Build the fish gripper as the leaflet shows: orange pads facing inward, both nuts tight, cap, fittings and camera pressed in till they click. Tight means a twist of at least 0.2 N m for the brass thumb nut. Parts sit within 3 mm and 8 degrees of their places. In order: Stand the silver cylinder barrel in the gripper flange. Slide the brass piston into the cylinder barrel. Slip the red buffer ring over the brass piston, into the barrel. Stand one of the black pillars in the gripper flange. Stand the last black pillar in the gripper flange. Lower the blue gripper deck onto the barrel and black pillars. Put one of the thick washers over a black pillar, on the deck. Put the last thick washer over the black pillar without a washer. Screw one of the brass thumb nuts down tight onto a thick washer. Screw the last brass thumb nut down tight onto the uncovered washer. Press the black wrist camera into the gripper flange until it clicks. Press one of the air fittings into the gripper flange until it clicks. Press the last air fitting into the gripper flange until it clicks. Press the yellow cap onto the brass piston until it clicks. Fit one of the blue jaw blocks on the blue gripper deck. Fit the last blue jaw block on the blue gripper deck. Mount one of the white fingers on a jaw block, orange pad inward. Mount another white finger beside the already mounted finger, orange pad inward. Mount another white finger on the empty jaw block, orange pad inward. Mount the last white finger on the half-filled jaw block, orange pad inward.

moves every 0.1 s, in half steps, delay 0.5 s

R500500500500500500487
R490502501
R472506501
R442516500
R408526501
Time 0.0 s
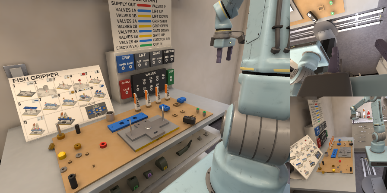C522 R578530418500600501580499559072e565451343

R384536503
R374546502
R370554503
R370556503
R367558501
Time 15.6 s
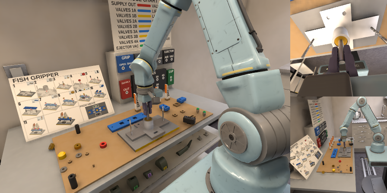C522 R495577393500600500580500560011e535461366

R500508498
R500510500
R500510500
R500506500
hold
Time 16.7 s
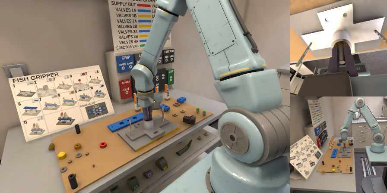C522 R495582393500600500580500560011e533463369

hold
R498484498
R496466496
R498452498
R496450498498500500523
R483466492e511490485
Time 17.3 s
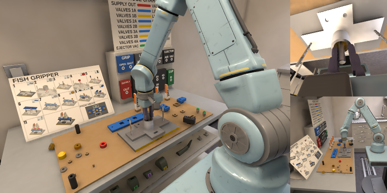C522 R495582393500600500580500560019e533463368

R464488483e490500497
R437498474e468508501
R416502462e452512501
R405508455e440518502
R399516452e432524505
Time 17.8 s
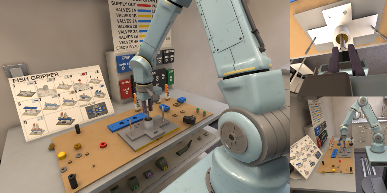C522 R494572392500600500580500559025e537459362

R397536452e419536510
R397558452502500500500e405548513
R407570457e405556511
R426570463e416554506
R451554477e440542502
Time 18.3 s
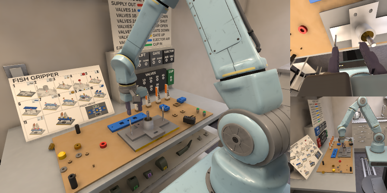C522 R474572383500600500580500560042e523463362

R473532489
R489514495
R498504498500500500500
hold
hold
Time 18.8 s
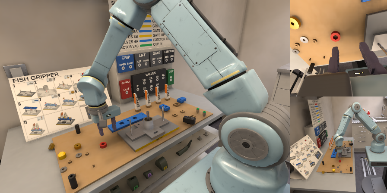C522 R450588371500600500580500560042e501476364

R500506500
R500514498
R500524498
R502528500
R504522502
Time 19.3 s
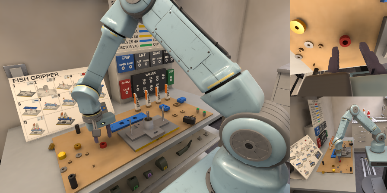C522 R447591370500600500580500559042e499477364

R504512502
R502506502
R500502502
hold
hold
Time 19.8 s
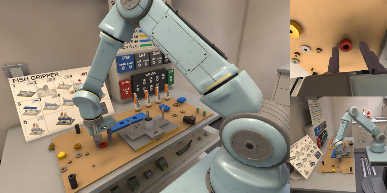C522 R448596370500600500580500559042e496480365

R500500500500500500480
hold
hold
hold
hold
R500500500500500500495
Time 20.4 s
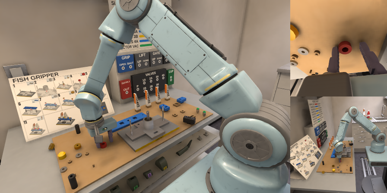C522 R448597370500600500580500559042e496481365

R500496500
R500482500
R504462502
R519434508
R538412518
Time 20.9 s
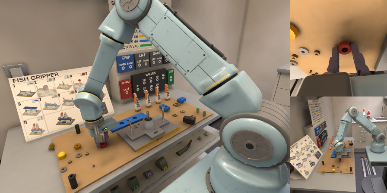C522 R448597370500600500580500559025e496481365

R565404532
R591412543
R605440548498500500500
R609468550
R608488552
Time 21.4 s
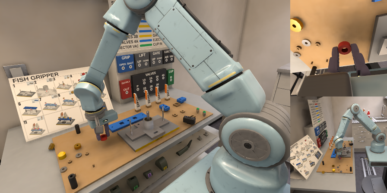C522 R452583372500600501580500559025e505472363

R603496548
R586500540
R561502528e537494506
R532504515
R513504505
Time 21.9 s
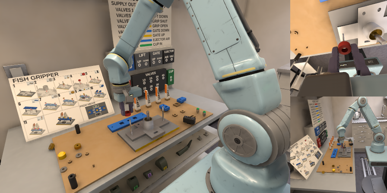C522 R480569385500600500580500560025e530460360

hold
hold
R500502502
R500504502
R502506502
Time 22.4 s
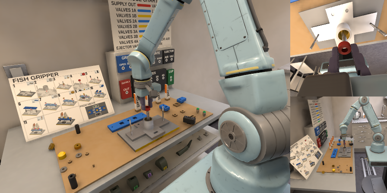C522 R494570392500600500580500560025e538458361

R502510500
R500512500
R498510500
R500510500
R500510500
R500510500
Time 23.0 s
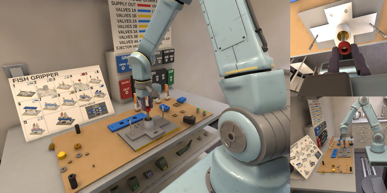C522 R494571392500600500580500559025e537459362

R500510500
R502512500
R502512500
R500510500
R498510500
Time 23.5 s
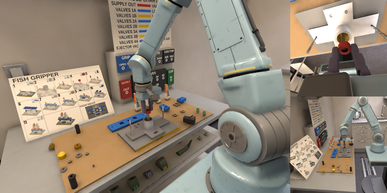C522 R494574392500600500580500560025e536460364

R500510498
R500510498
R500510500
R500512502
R500512500
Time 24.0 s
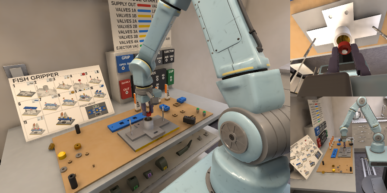C522 R494577392500600500580500559025e535461366

R500510500
R500510500
R500510500
R500510500
hold
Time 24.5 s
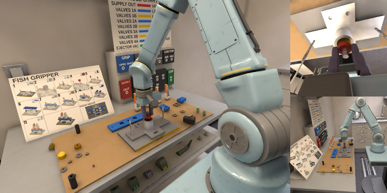C522 R494580392500600500580500559025e533463368

hold
hold
R500500500500500500510
R500500500500500500509
hold
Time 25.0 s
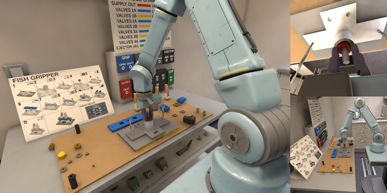C522 R494583392500600500580500559025e532464369

hold
hold
hold
R498482498
R496460496
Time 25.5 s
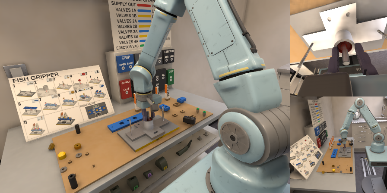C522 R494583392500600500580500559035e532464369

R496446496
R496448496
R486468485
R473488469
R450502445
R434506426
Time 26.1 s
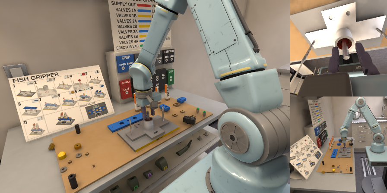C522 R494577391500600500580500560034e535460364

R425510413
R421516409
R421520409
R421524409e434520484
R421526407e430526483
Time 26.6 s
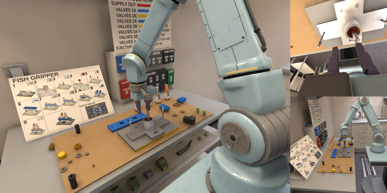C522 R486571382500600500580500559034e530458358

R421528409e425528475
R421526409500498500500e425530469
R421524407e428532465
R427520413e436530462
R436514424e444528463
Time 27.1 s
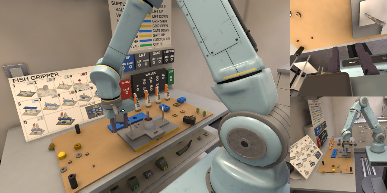C522 R464577357500600500580500559034e512463352

R453508446e461520474
R473506469e479514486
R489502487
hold
R500500500
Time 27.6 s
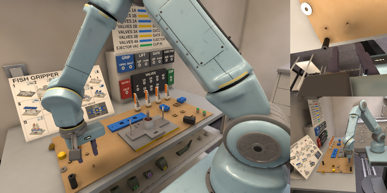C522 R445582335501600500580500560034e497470344

hold
R500502500
R500508502
R500520504
R500534502
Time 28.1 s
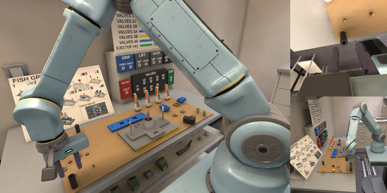C522 R438584326500600500580500560034e491473340

R502542500
R504534502
R504520504
hold
hold
hold
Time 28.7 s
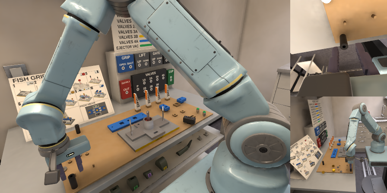C522 R438589327500600500580500560034e487476341

R500500500502500500479
hold
R500500500
hold
R500500500500500500494
hold
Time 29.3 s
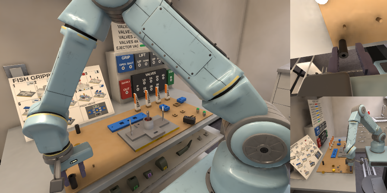C522 R439593327500600500580500560034e486478340

R500496500
R500486500
R507470509
R518452524
R535438547
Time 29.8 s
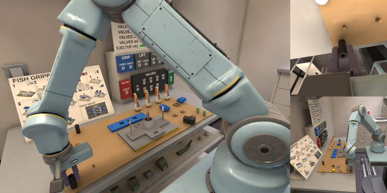C522 R439593327500600500580500560016e486478340

R551430569498500500500
R565428588
R572432595
R574446597
R574464599
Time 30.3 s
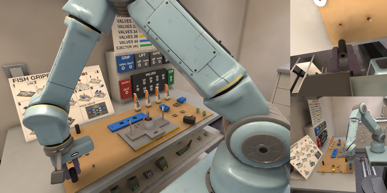C522 R442585331500600501580500560016e495471343

R574480599e565484528
R572490597
R565498584
R549500566
R530502541
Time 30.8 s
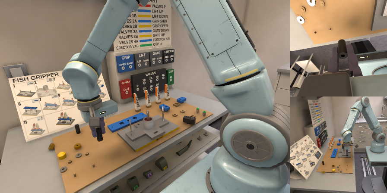C522 R460568356500600500580500560016e519459350

R514506519
R505506506
hold
hold
hold
